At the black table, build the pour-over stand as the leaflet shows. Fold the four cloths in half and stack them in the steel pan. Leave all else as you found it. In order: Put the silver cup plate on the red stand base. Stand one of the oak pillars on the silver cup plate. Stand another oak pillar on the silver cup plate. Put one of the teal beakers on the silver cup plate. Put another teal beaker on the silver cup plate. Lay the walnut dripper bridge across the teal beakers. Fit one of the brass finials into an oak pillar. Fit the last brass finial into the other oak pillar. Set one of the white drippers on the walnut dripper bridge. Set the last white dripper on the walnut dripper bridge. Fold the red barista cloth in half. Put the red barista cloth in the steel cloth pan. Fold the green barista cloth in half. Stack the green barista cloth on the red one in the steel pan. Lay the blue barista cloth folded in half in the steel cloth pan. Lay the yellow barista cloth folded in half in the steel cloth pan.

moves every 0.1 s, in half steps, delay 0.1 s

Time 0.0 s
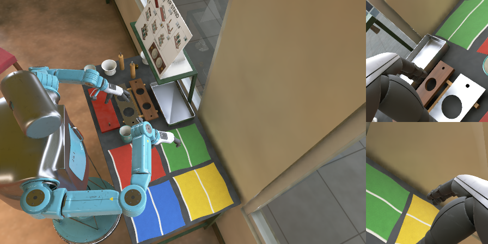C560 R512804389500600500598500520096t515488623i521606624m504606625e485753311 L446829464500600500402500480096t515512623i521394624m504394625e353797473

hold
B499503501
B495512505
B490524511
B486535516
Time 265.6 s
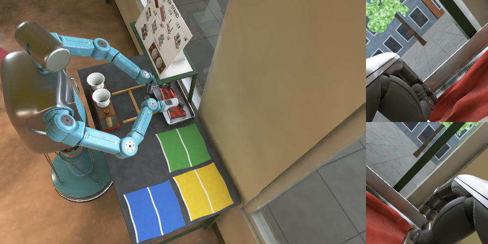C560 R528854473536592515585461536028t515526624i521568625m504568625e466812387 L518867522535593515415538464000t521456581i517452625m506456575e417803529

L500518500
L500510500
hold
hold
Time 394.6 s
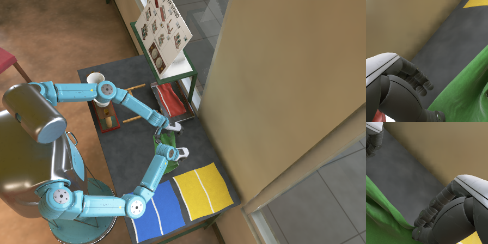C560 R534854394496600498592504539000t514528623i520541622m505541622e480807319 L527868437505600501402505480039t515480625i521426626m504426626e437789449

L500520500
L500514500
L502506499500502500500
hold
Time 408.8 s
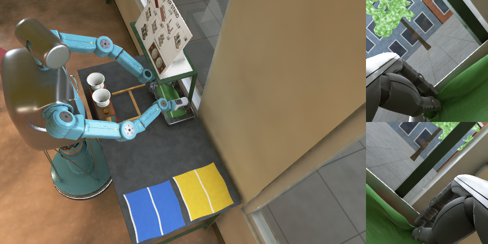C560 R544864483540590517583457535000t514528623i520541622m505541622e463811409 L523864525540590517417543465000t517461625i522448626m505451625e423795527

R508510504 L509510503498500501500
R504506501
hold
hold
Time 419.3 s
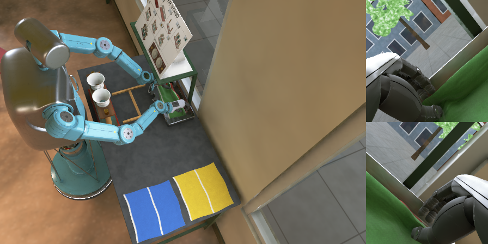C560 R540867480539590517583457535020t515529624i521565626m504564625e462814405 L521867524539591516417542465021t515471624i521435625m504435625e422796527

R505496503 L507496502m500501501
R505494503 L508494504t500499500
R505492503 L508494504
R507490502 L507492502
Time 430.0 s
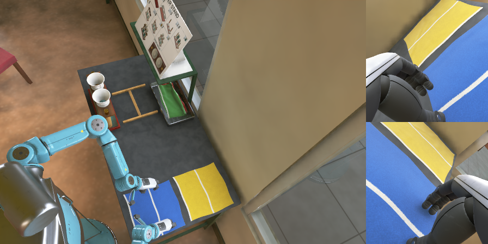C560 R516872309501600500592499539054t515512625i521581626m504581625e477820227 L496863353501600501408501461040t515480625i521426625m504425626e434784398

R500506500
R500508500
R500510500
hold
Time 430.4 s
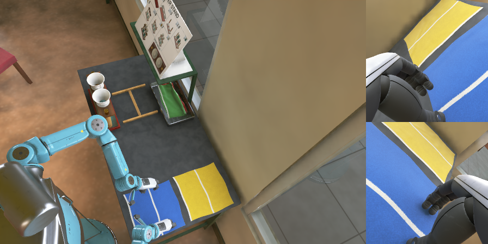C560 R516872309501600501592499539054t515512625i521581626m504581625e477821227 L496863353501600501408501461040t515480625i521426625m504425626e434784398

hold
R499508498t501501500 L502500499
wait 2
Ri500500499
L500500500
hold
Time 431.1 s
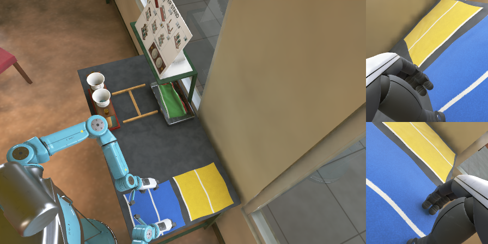C560 R516872309501600500592499539054t515512624i521581625m504581625e477821227 L496863353501600501408501461040t515480625i521426625m504425626e434784398

hold
R499508498498500501500
R500508500499500503500t502501500
R500508500499500503500
hold
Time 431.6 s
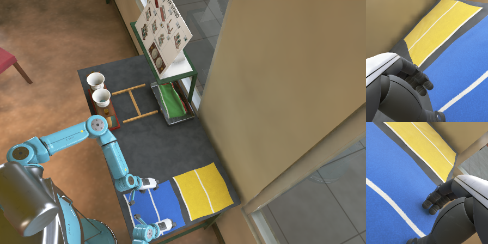C560 R516873309500600500592500539055t515512624i521581625m504581625e477821227 L496863353501600501408501461040t515480625i521426625m504425626e434784398

Rt501502500i500500501
R499508498
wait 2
Rt501502500
hold
Ri500501500
Rm499500501
Rt500506500i500495500m500495501
R502508499m500495500
R504508501i500495500m500495500
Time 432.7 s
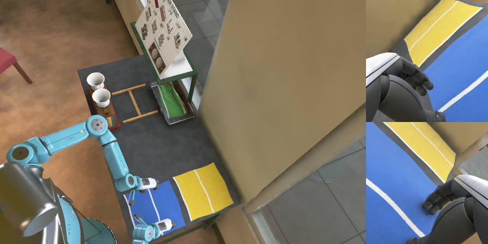C560 R516872309500600500592500539053t515513624i521580626m504581625e477821227 L496863353501600501408501461040t515480625i521426625m504425626e434784398

R504510501t500505500i500494500m500495500
R504510501i500494500m500495500
R504510501i500494500m500495500
R504510501t500505500i500494500m500495500
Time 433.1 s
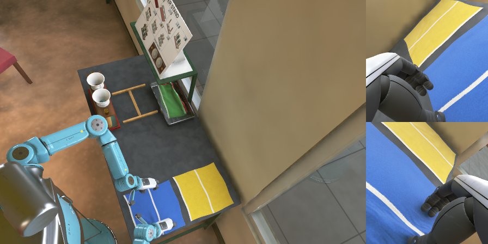C560 R517872310500600500592500539045t515515625i521575626m504576625e478820228 L496862353501600501408501461040t515480625i521426625m504425626e434784398

R504510501i500493500m500495500
R504510501t500506500i500493500m500495500
R504510499t500506500i500493500m500495500
R504510499t500506500i500492500m500495500
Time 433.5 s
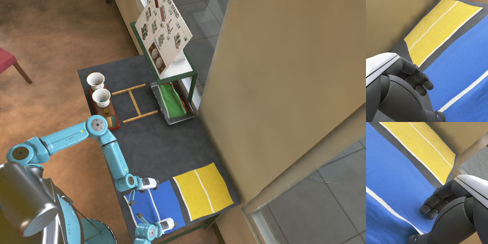C560 R519872310500600500592500539037t515517625i521569626m504570625e478820229 L496863353501600501408501461040t515480625i521426625m504425626e434784398

R504510499t500507499i500492499m500495500
R504510501t500507500i500496499m500495500
R504510501t500506500m500495500
R504510499t500505500m500495500
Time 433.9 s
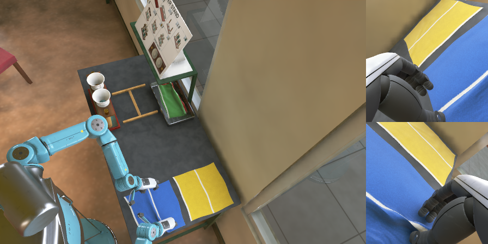C560 R520872311500600500592500539024t515524625i521563626m504564625e478820230 L496863353501600501408501461040t515480625i521426625m504425626e434784398

R504510501t500501500m500494500
R506510500m500494500
R506508500m500494499
R506508500m500494499
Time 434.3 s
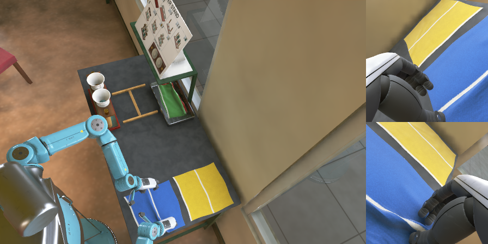C560 R521872311499600500592501539024t515521625i521562625m504559626e479820231 L496863353501600501408501461040t515480625i521426625m504425626e434784398

R506508500m500494499
R506508500t501505499m500495500
Rm500495500
Rm500495500
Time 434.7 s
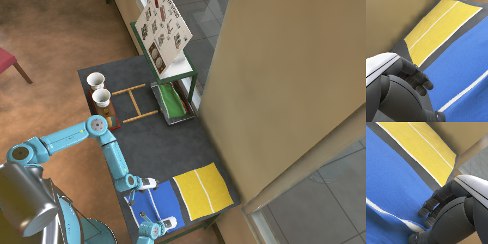C560 R521872312499600499592501539023t514519625i521562625m504552625e479819231 L496862353501600501408502461040t515480625i521426625m504425626e434784398

Rt501513498i500497499m500499499
Rt502523495i500490497m501496497
Rt503531490i499484494m501493495
Rt503530489i499485494m501493496
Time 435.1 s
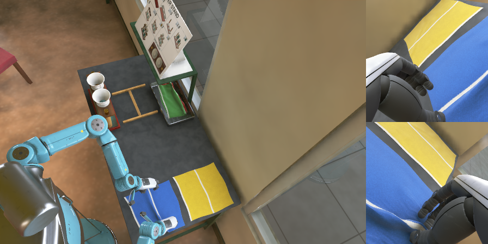C560 R522873312499600500592501539011t515527624i521558624m504548624e479820232 L496862353501600501408501461040t515480625i521426625m504425626e434784398

R502504499t502520492i499489496m501493497
hold
Rt502521492m500491497
Rt502522491i500488495m499490496
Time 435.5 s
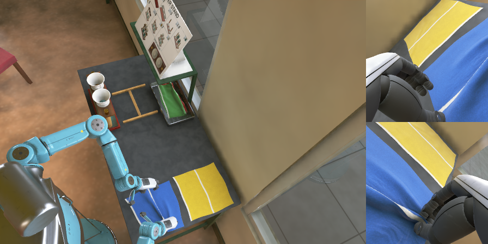C560 R522873311499600499592501539000t516536623i520552623m506547624e479820231 L496862353501600501408501461040t515480625i521426625m504425626e434784398

R500504500
R498500501t502523490m499490495
R497494499t502524490i500488494
R497486499
R496478499i499487494
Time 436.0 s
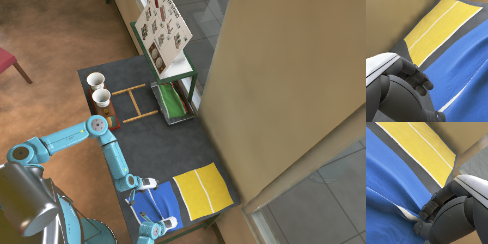C560 R522872312499600499592501539000t517537623i521551623m504546625e479819231 L496863353501600501408501461040t515480625i521426625m504425626e434784398

R496476499501500497500t501523490
R496476499
R494476500t502523490i498486494
R494474500
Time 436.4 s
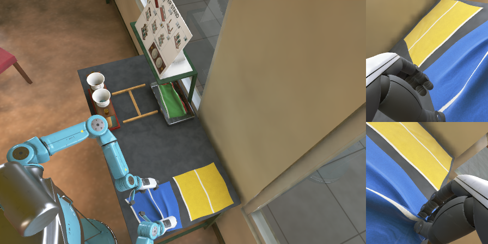C560 R521867311500600500592500539000t516538623i521552624m504546625e480818230 L496863353501600501408501461040t515480625i521426625m504425626e434784398

R494476500t502524490
R494476500i502485493
R492476501
R492478501i503484493
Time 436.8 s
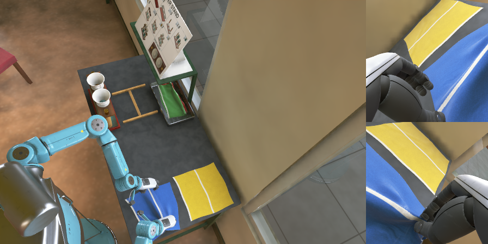C560 R519862311500600500592500539000t516538623i517553624m504545625e481818230 L496863353501600501408501461040t515480625i521426625m504425626e434784398

R494482500
R496484499
R497488499
R498492501
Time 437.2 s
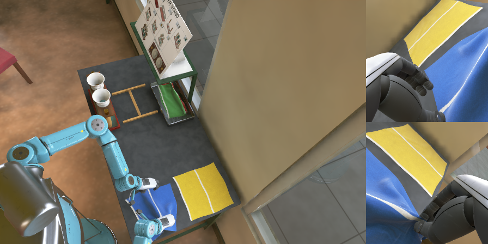C560 R518858311500600500592500539000t517538623i517553624m504545625e481817230 L496863353501600501408501461040t515480625i521426625m504425626e434784398

hold
hold
hold
R497498499
R493496498
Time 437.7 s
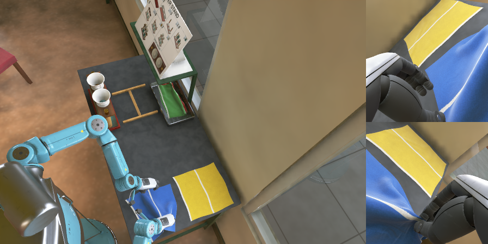C560 R518857311500600500592500539000t517538623i517553624m504545625e481817230 L496863353501600501408501461040t515480625i521426625m504425626e434784398

R488494495
R486492496
R484490497
R484490497
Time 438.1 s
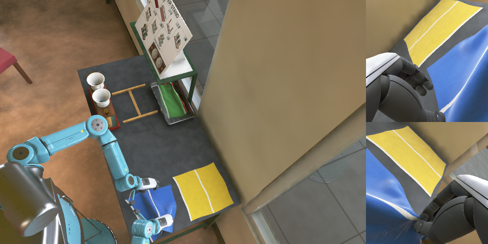C560 R515856311500600500592500539000t517538623i517553624m504545625e481817229 L496863353501600501408501461040t515480625i521426625m504425626e434784398

R484490495
R484490495e503494495
R489492497
R493496498
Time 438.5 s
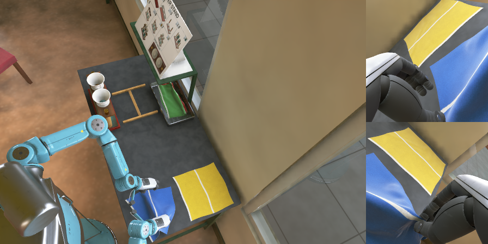C560 R512853310500600500592499539000t517538623i517553624m504545625e481817228 L496863353501600501408501461040t515480625i521426625m504425626e434784398

hold
hold
R500500500
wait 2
L501504497t501505500i500496500m500496500
L502508493t501507500i500493500m500493500
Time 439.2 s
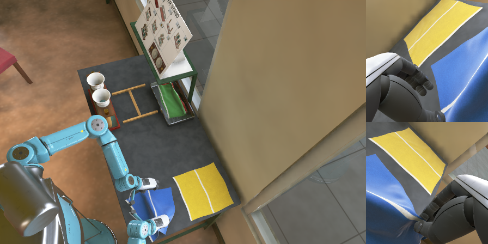C560 R511853310500600500592500539000t517538623i517553624m504545625e481816227 L496863353501600501408501461040t515481625i521426625m504425626e434784398

L501512491
L501514489e509504489
L501518489
L503518489
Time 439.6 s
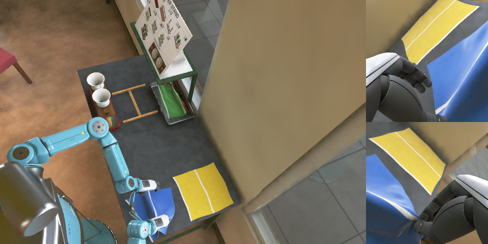C560 R511853310500600500592500539000t517538623i517553624m504545625e481816227 L497865351501600501408501461053t515487625i521419625m504419626e435785396

L502520493
L501522496
L499520498
L500518500
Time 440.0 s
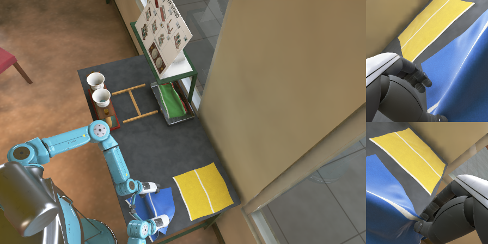C560 R511853310500600500592500539000t517538623i517553624m504545625e481816227 L497870350501600501408501461054t515487625i521419625m504418626e436788394

L500512500
L500508500
L500504500
hold
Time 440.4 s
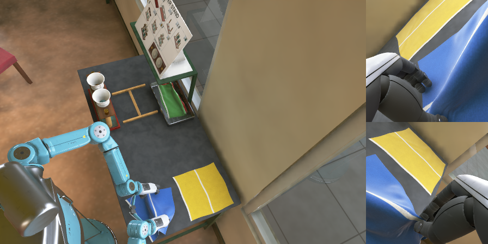C560 R511853310500600500592500539000t517538623i517553624m504545625e481816227 L497872350501600501408501461054t515487625i521419625m504419626e436789393

hold
L500502500
L500504500
L500504500
L500506500m500500499
Lt499501499
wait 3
Lt500500501m500500501
Lt500499501
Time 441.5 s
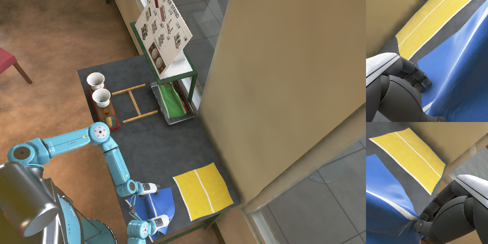C560 R511853310500600500592500539000t517538623i517553624m504545625e481816227 L497872350501600500408501461054t515488624i521419625m504419625e436790393

hold
L498506501
Lm500499500
hold
L498506501499502503500
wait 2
Lt500497500i500503500m500502500
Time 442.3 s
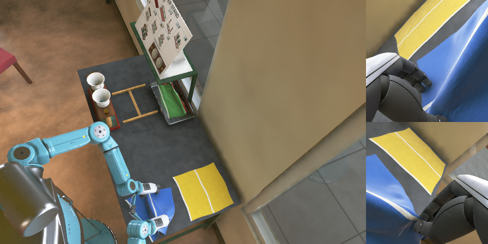C560 R511853310500600500592500539000t517538623i517553624m504545625e481817227 L497872350500600500408500461054t515488625i521419625m504419625e436790393

L501506502501500502500t500495500i500505500m500505500
L503506503
L503506503i500505500m500505500
L503506501t500495500i500505500m500505500
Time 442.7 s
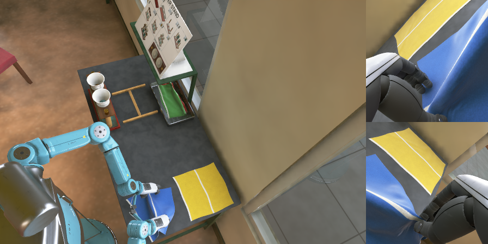C560 R511853310500600500592500539000t517538623i517553624m504545625e481816227 L498872350500600500408500461049t515486625i521422625m504421625e436789393

L503506501i500505500m500505500
L503506501i500505500m500505500
L503506501t500495500i500506500m500505500
L503506501t500494500i500506500m500505500
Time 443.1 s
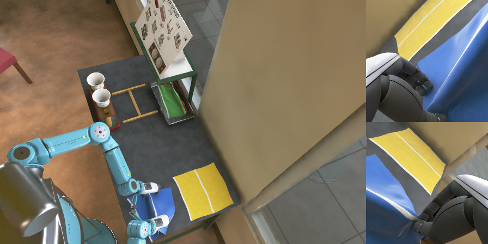C560 R511853310500600500592500539000t517538623i517553624m504545625e481816227 L499872351500600500408500461044t515484625i521426626m504426625e436789393

L503506501499500503500i500506500m500505500
L503506501t500494500i500507500m500505500
L503506501t500493500i500507500m500505500
L501506502t500494500i500508500m500505500
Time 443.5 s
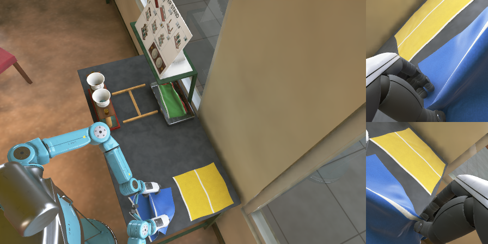C560 R511853310500600500592500539000t517538623i517553624m504545625e481816227 L500872351500600500408500461033t515479625i521430626m504432625e437789393

L501508502t500493499i500508499m500505500
L503508501t500493499i500504499m500505500
Lm500506500
L500506500t500496500m500506500
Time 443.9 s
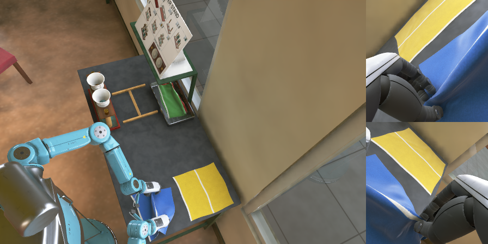C560 R511853310500600500592500539000t517538623i517553624m504545625e481816227 L501872352500600500408500461019t516470624i521435626m504438626e437789392

L500506500t500497500m500506500
L500506500t499496500m500501499
L500508500t499496500
L501508502t500496500
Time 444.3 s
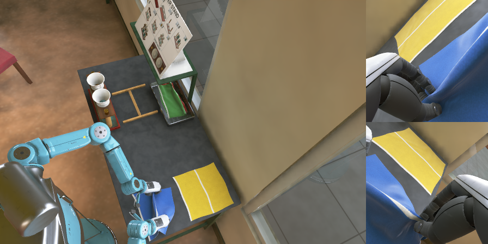C560 R511853310500600500592500539000t517538623i517553624m504545625e481816227 L501872352499600500408499461013t515466624i521436625m504440625e437789392

L500506500t500496500
L500506500t500495500
Lt500495500
Lt500494499
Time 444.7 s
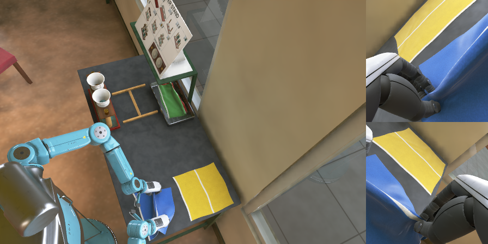C560 R511853310500600500592500539000t517538623i517553624m504545625e481816227 L502872352499600500408499461010t515464625i521437625m504440625e437789392

Lt500493499
Lt500492499
hold
Lt500495500
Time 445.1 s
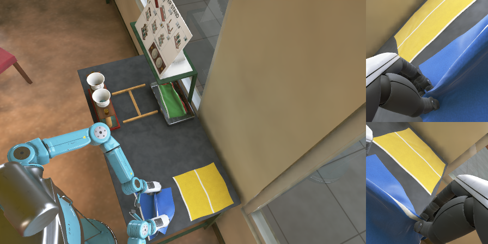C560 R511853310500600500592500539000t517538623i517553624m504545625e481817227 L502872352499600500408499461005t515459625i521437625m504440625e437789392

Lt500495499
Lt500496499i500501500
Lt501487495i500508498m500504499
L501504502t502477489i499515495m501507497
L498502501t503472485i499518493m501509496
